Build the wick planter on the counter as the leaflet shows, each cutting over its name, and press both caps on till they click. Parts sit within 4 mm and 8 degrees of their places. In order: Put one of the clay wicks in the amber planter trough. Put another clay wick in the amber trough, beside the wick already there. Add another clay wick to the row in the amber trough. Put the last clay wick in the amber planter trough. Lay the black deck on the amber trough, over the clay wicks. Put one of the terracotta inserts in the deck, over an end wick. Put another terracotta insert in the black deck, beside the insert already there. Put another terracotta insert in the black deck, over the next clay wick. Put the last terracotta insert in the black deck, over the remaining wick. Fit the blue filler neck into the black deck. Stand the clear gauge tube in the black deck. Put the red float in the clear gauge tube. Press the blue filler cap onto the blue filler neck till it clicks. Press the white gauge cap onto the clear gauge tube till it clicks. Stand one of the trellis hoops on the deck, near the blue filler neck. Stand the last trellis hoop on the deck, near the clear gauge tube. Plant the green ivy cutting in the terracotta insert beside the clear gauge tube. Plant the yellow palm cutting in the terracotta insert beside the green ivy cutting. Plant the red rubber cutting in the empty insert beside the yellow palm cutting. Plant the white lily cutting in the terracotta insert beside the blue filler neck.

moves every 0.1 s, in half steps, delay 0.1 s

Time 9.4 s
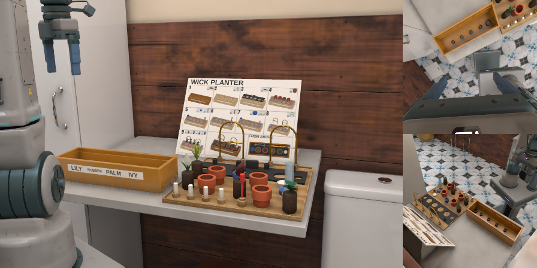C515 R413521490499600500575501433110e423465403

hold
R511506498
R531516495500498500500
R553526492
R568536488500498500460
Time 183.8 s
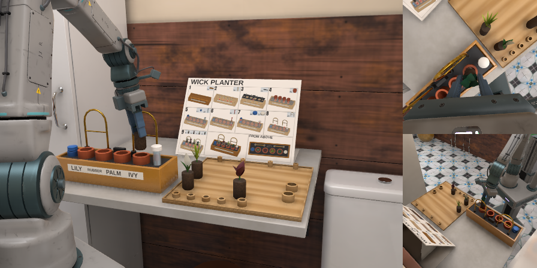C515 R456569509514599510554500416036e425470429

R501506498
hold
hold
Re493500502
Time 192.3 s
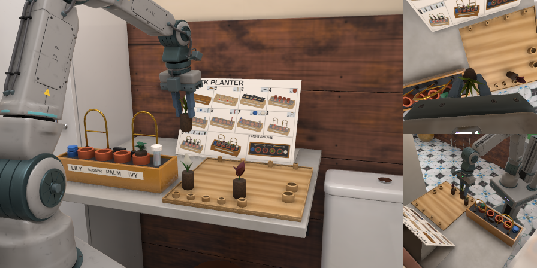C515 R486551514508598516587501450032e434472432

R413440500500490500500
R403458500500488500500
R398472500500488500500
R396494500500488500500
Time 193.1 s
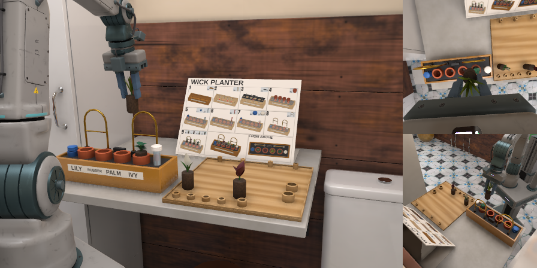C515 R447545514506598517594500465032e425468421

R468594499
R486586499500498500500
R493570500
R498546499
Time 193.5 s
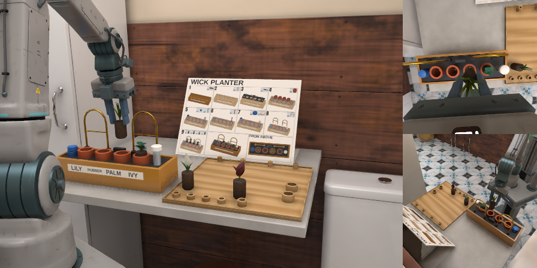C515 R441563514506598518594501467032e425469426

R500526500
R500512500
R500506500
hold
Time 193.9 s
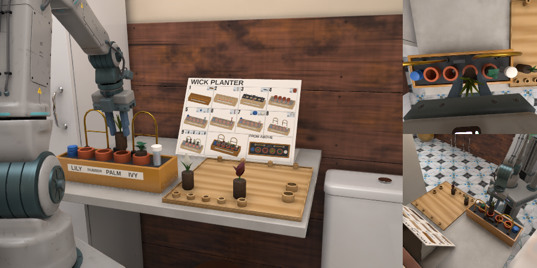C515 R441569514506598518594501467032e425469428

hold
R501500498
hold
hold
R500500500
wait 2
R500506500
R500514500501500498500
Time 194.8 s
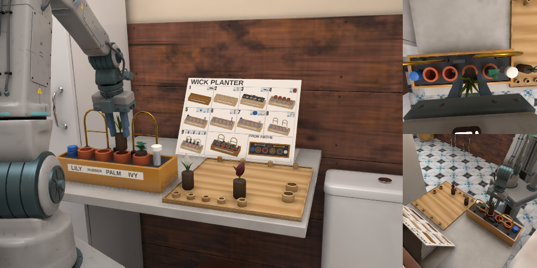C515 R441569514506598518594501467032e425470428

R500516500
R500516500
R500522500
R500530500e491506518
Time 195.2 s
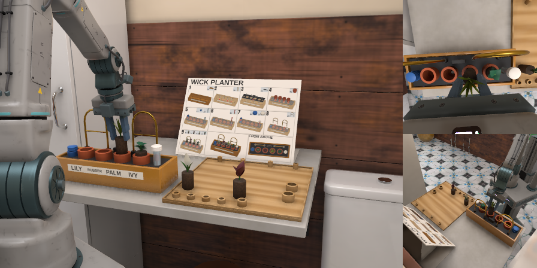C515 R441573514506598519594500467032e425470430

R500536500e492508521
R500536500
R503528500
R501516498
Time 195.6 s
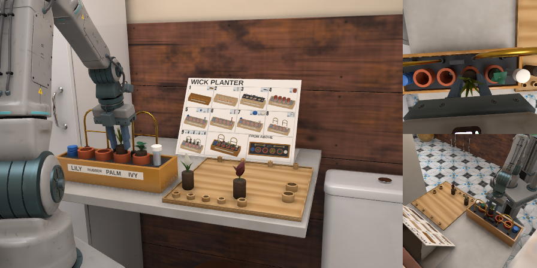C515 R441580514506598519594500467032e424472434

R500508500
R500502500
hold
hold
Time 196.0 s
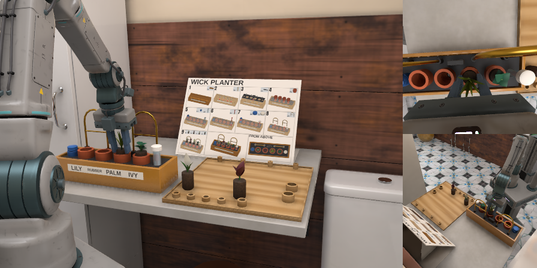C515 R441581514506598519594500467032e424472434

R500502500500500500511
hold
hold
hold
R500490497
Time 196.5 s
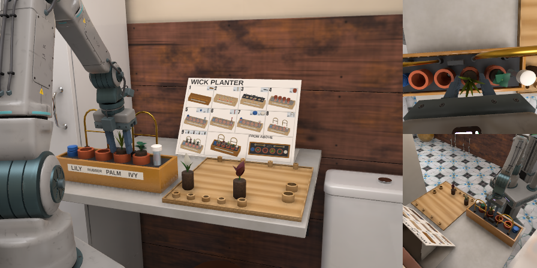C515 R441582514506598519594500467043e424472434

R499470494
R497444490
R495422486
R509414482500502500500
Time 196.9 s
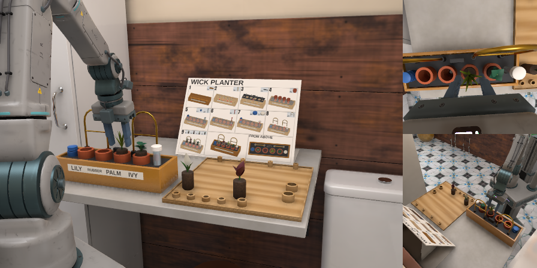C515 R440571513506598519594500467043e424469427

R536422474499506502500
R566446467499510502518
R587472462499512502500
R598492458498512499500
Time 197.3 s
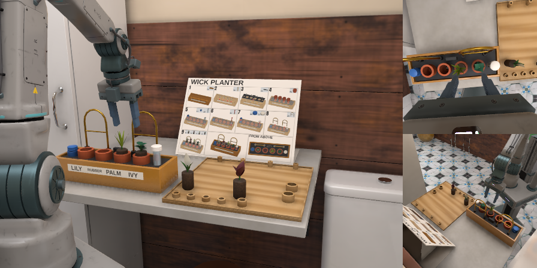C515 R452559506507598518592501461061e426467418

R602500459498514499500
R601504457500514500500
R601506457500514500500
R602508456500514500500
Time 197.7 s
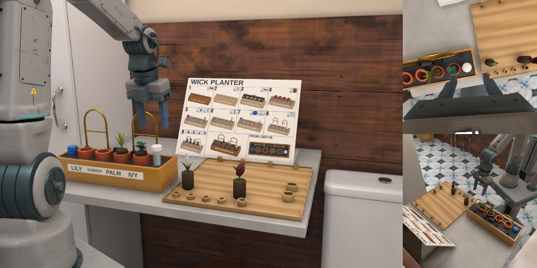C515 R473560497508598517588501453061e430467417

R604510457498514499500
R602512456498514499500
R601512457500516500500
R601514457500516500500
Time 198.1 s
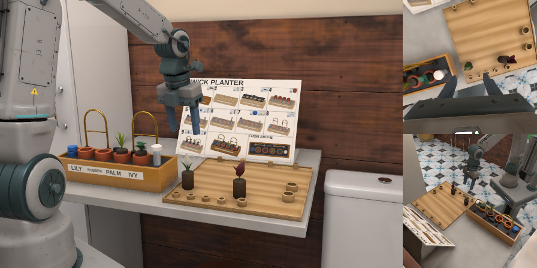C515 R495562489510598516583501444061e435468421

R601516457500514500500
R600520459500514500500
R598526458500514500500e543520539
R583534464498512499500
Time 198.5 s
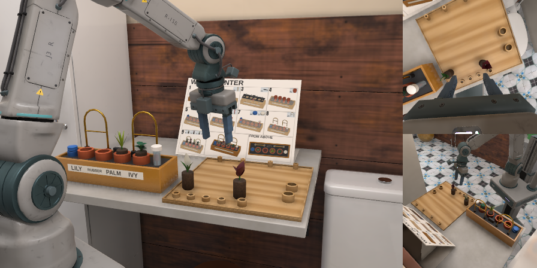C515 R516566480510598515576502435061e443472428

R558542475498508499500
R532542487
R514530495
R503518500
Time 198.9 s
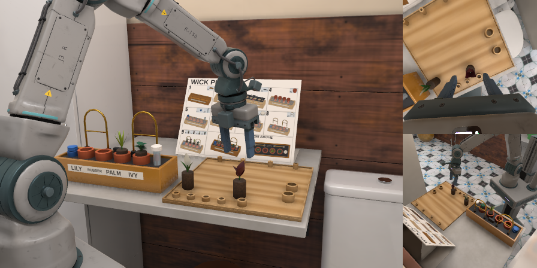C515 R524574477511598514574501433061e449475433

R498508499
R500504500
R500502500
hold
